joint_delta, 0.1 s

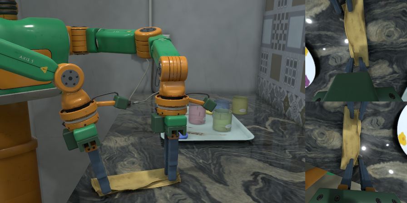R joints 100 3 -117 82 99 -52 -167, 395 47 23, 14 21 -97, 89 -45 3, 16. L joints 91 31 -106 66 98 -76 -84, 450 182 22, 1 -2 -100, -88 47 -2, 16. Torso joints 799. Camera 841 -220 327, -72 65 -25, 67 74 0

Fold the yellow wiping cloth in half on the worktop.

R500500500499500500500500 L500500500499500501500500
